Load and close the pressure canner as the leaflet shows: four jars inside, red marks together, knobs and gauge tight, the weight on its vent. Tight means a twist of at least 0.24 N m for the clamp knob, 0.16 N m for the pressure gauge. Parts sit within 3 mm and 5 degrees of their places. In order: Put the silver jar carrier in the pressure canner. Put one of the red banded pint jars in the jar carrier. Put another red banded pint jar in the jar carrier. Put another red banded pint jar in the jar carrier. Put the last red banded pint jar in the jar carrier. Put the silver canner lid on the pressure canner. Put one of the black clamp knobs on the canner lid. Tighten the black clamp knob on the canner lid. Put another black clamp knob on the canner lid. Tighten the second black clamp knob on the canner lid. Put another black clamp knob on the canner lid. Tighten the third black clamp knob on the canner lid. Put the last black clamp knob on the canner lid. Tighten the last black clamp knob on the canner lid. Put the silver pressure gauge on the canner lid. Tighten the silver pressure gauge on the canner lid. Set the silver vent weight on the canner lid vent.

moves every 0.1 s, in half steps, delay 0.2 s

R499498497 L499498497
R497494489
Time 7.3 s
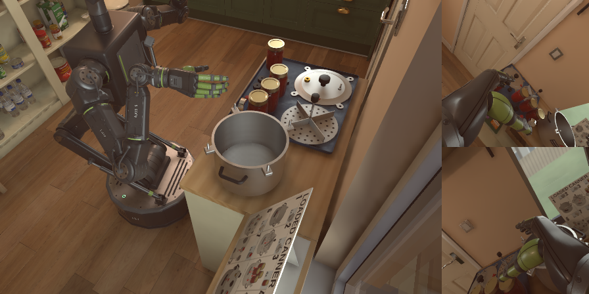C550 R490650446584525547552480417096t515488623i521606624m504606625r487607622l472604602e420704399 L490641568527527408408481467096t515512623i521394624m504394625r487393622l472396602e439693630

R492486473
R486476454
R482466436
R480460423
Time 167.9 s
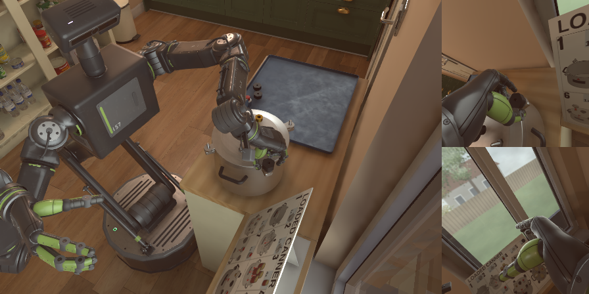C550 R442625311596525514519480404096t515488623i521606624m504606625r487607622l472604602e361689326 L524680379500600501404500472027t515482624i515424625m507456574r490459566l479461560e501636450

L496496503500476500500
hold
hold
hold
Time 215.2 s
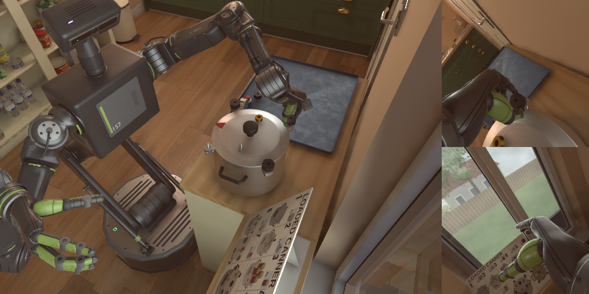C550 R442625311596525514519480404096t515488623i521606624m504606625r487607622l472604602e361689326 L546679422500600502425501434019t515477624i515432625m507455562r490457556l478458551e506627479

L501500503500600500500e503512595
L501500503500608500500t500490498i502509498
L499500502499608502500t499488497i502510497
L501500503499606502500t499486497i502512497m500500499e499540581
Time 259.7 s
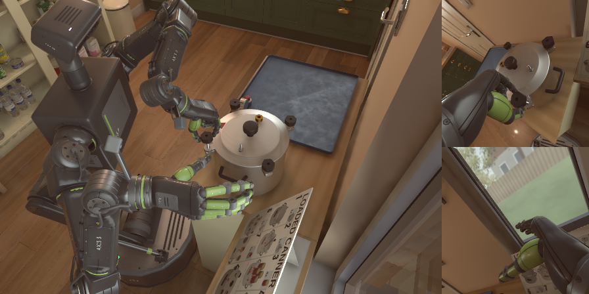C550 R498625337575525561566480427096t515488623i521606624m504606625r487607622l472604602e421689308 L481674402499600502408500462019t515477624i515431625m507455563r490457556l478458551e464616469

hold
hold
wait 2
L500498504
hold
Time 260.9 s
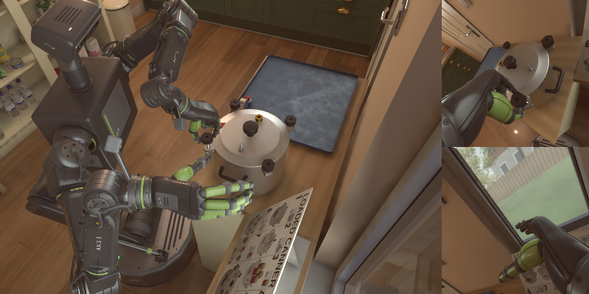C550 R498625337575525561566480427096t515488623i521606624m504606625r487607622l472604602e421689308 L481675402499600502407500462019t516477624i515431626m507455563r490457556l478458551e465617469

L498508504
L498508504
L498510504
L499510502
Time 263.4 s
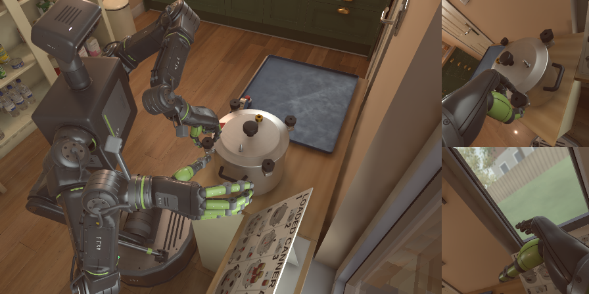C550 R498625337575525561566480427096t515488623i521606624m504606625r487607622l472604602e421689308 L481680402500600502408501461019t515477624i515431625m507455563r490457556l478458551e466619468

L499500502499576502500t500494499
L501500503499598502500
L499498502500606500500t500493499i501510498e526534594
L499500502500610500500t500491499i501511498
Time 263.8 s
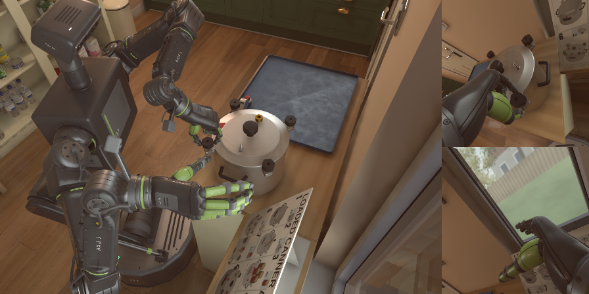C550 R498625337575525561566480427096t515488623i521606624m504606625r487607622l472604602e421689308 L481680402499600503400499502019t515477624i515430625m507455563r490457556l478458551e469620476

L499500502499606502500t500489498i501513497
L498500504499600502500t500487497i502514497e519558565
L498502504500596500500t501485496i503516496
L498502504500594500500t501484496i503518495
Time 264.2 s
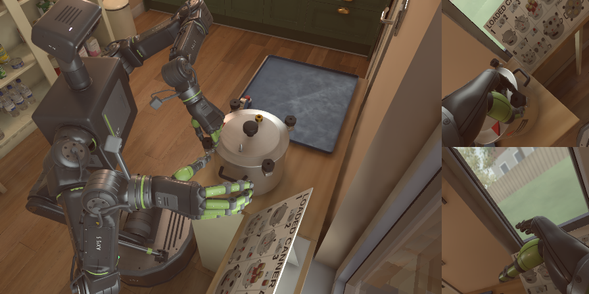C550 R498625337575525561566480427096t515488623i521606624m504606625r487607622l472604602e421689308 L481680402500600502426498567019t515477624i515431625m507455563r490457556l478458551e475630495

L498502504499592502500
L498504504499594502500t500485496e522574480
L498504504501596503500
L498504504502600501500
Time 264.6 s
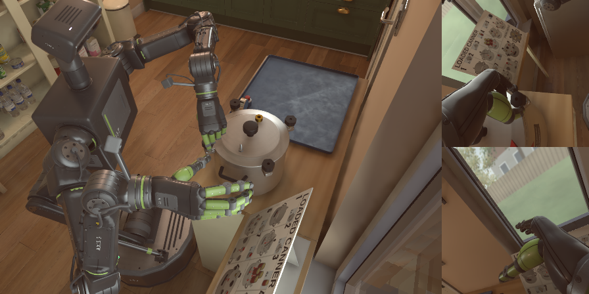C550 R498625337575525561566480427096t515488623i521606624m504606625r487607622l472604602e421689308 L481680402501600501495499600018t516476624i515431625m507455563r490457556l478458551e478643501

L496504503502608501500
L495504504502612501500
L495504504502612501500e495504395
L495502504504580502500
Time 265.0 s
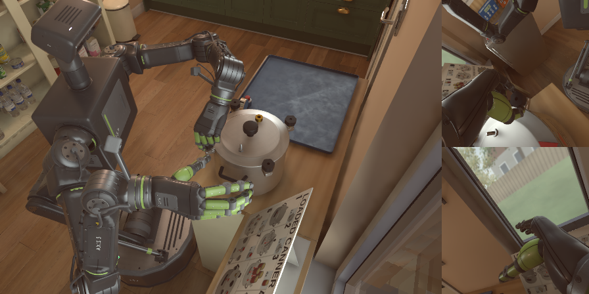C550 R498625337575525561566480427096t515488623i521606624m504606625r487607622l472604602e421689308 L481680401501600499566500575018t516476624i515431625m507455563r490457556l478458551e482655490

L495502504504534502500
hold
L497502505
Lt500485497i502516496
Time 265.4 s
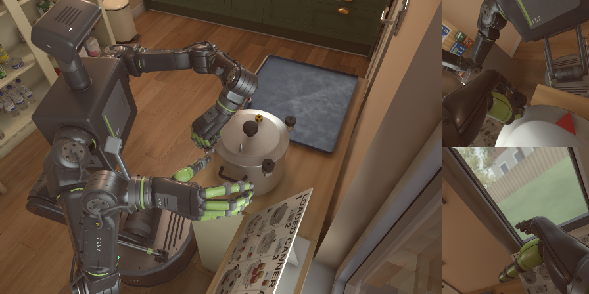C550 R498625336575525561566481427096t515488623i521606624m504606625r487607622l472604602e421689308 L481680401500600499592501538018t515476624i515431625m507455563r490457556l478458551e481655475

Lt500493499i501507499
L498500504503498499500t500501500i500499500
L498500504501476498500t500503500i500498500
L496500503501446498500t500505500i500496500
L497498505500418500500e505496578
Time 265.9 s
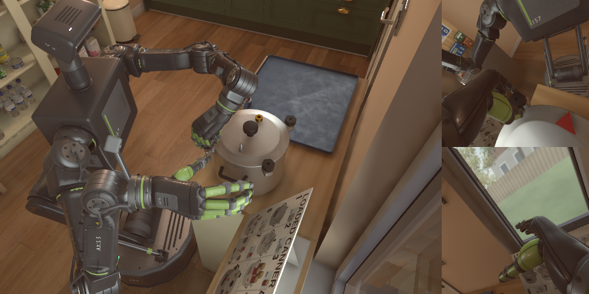C550 R498625337575525561566480427096t515488623i521606624m504606625r487607622l472604602e421689308 L481680401500600499592501539019t515477624i514431625m507455563r490457556l478458551e481655474

L498494504500400500500i500497500m500501502r500501501l500501501
L496494503500394500500i500498500m500501505r500502504l500500503
L496494500497394501500m500502507r500501504l500501504e486456572
L498492499497396501500m500501507r500501507l501503504e478430557
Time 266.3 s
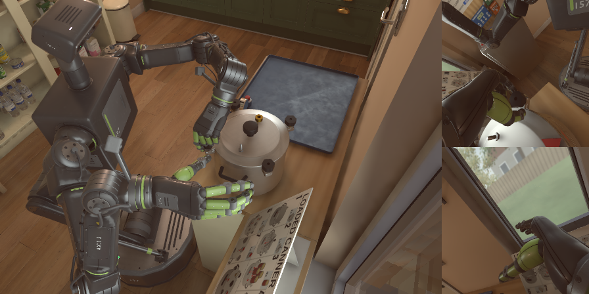C550 R498625337575525561566480427096t515488623i521606624m504606625r487607622l472604602e421689308 L481680401501600500557499582026t515481624i514426625m507455563r490458556l478458551e482654490

L497492501497404501500m499500506l501502504e476422532
L497494501497406501500r500501505
L497496501499408502500r500500502
L497496501500408500500m500500501l500500502
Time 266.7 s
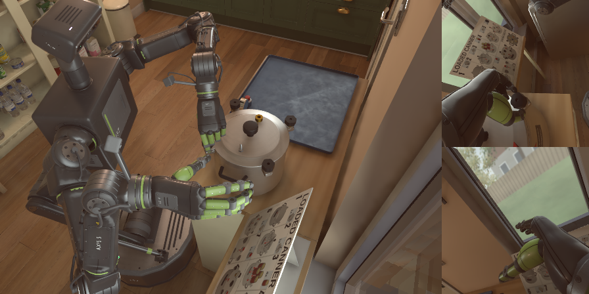C550 R498625337575525561566480427096t515488623i521606624m504606625r487607622l472604602e421689308 L481679401501600501493499600026t515482624i514425625m507457571r490459562l478461556e478642501

L497496501500400500500r500500501e474428443
L497496501497392501500
L497496501500390500500
L497496501502390501500e468454396
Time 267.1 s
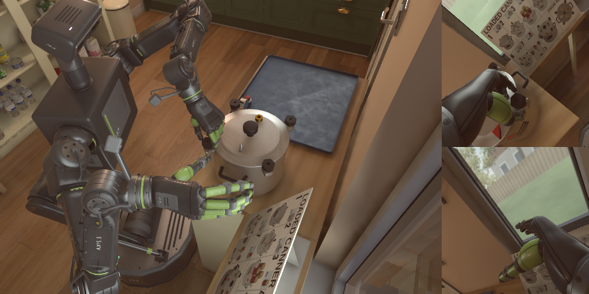C550 R498625337575525561566480427096t515488623i521606624m504606625r487607622l472604602e421689308 L481679401500600501424499565026t515482624i515425625m506457574r490460566l478461559e473627495

L499498502502388501500
L498500504502390501500
L495500504502426501500
L496498503502470501500
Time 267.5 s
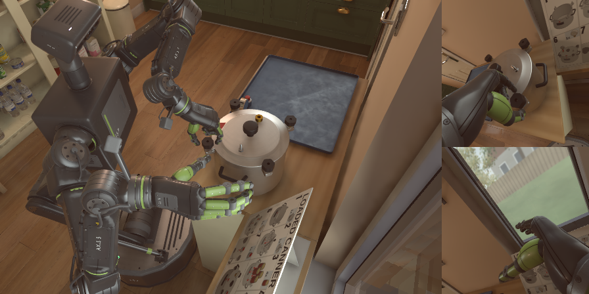C550 R498625337575525561566480427096t515488623i521606624m504606625r487607622l472604602e421689308 L481679401500600501401500488026t515482624i515425625m506457574r490460566l478461559e467617475

hold
hold
L496500503t500497500i500503500
L496502503t500489500i500512500
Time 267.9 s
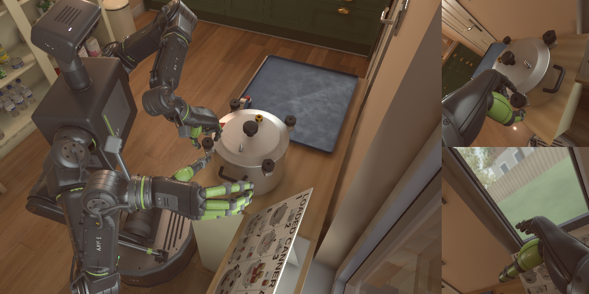C550 R498625337575525561566480427096t515488623i521606624m504606625r487607622l472604602e421689308 L481679402500600502410501456026t515482624i515425625m506457574r490460566l478461559e464617466

L498502504t500489500
L498500504502506501500t500490500i501500500
L498502504502532501500t501498499i502505498r500500499
L498502504500564500500t501492498i502513497m500500497r500500497l501500498
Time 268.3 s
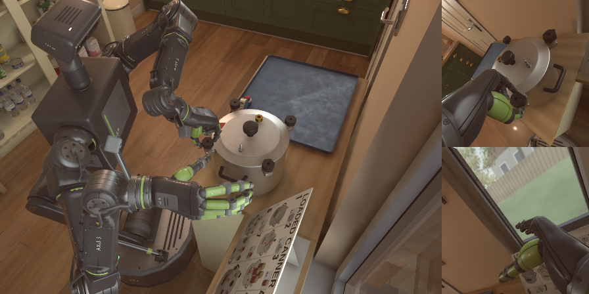C550 R498625337575525561566480427096t515488623i521606624m504606625r487607622l472604602e421689308 L481680402500600502410501456018t515476624i514429626m506457574r490460566l478461559e465617466

L499500506499588502500t501487496i502520495
L500500504499604502500t500486496i502517496m500500497r500500497l501499497
L498500504497610501500t499484496i502518496m500500497r500500497
L498500504498610499500m500500497r500500497l501500498e527552592
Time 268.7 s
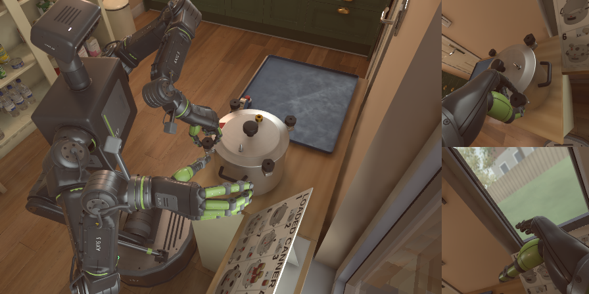C550 R498625337575525561566480427096t515488623i521606624m504606625r487607622l472604602e421689308 L481680402499600503400499497017t517475624i515430625m506457572r490460564l479461558e468619477

L498502504500604500500m500500497r500500497l500500498
L498502504500600500500m500500497r500500497l500500498
L500502504499596502500
L500502504499594502500i503517495m500500497r500499497l500499498
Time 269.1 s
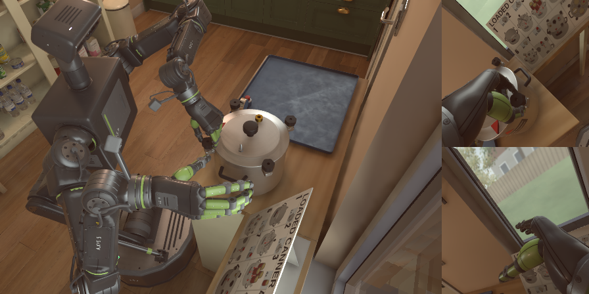C550 R498625337575525561566480427096t515488623i521606624m504606625r487607622l472604602e421689308 L481680402500600503429498570016t517475624i514431626m506457568r490460561l479460555e474630496

L500504504499594502500
L501504503501594503500
L499504502501592503500t498484495m500499498r500499499l500499498
L498504504499574502500
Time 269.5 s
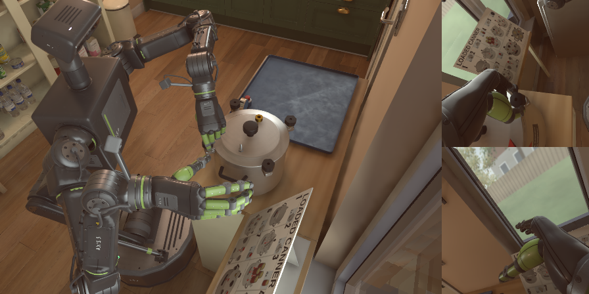C550 R498625337575525561566480427096t515488623i521606624m504606625r487607622l472604602e421689308 L481680402501600501492499600016t517475624i515431625m506457565r490459557l478459553e479644501

L498504504499552502500
L498504504501540503500t498483496m500499500r499499499
L499502502502538501500
L499502502502536501500
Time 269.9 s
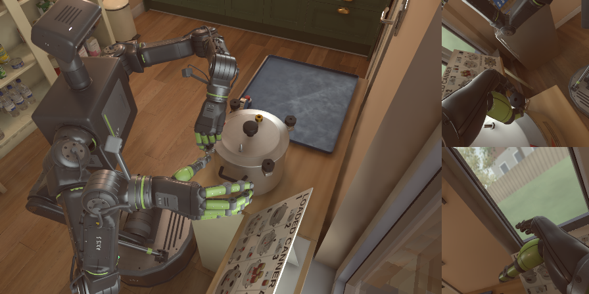C550 R498625337575525561566481427096t515488623i521606624m504606625r487607622l472604602e421689308 L481679402501600500544500590017t516475624i515431625m506456563r490458557l478458551e481653494

L497504501502542501500
L497504501502568501500
L497502501502588501500e492494414
L497502501501562503500
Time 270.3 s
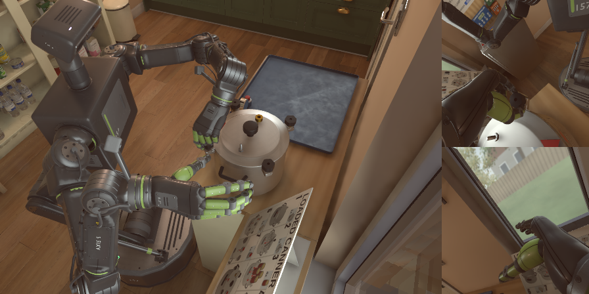C550 R498625337575525561566480427096t515488623i521606624m504606625r487607622l472604602e421689308 L481679402500600500568500573017t515476624i515431625m506455563r490458556l478458551e482655486

L497502501500524500500
hold
hold
Lt500487497i502512497r500499500
